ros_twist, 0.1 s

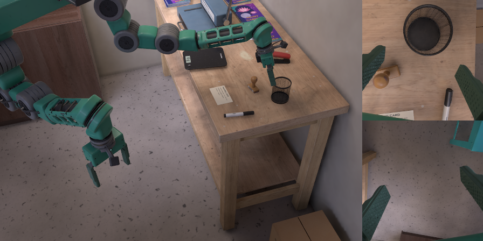R 511 -202 297, 0 0 -100, 0 -100 0, 104. L 487 671 139, 22 19 -96, 66 -75 0, 104. Base. Camera 1219 -528 1221, -54 47 -70, 70 71 -6

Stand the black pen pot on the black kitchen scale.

right_twist: {linear: {x: 0.000, y: 0.000, z: 0.000}, angular: {x: 0.00, y: 0.00, z: 0.00}}
right_gripper: {position: 0.104}
left_twist: {linear: {x: 0.073, y: 0.066, z: -0.135}, angular: {x: 0.00, y: 0.00, z: 0.00}}
left_gripper: {position: 0.104}
cmd_vel: {linear: {x: 0.000, y: 0.000}, angular: {z: 0.00}}
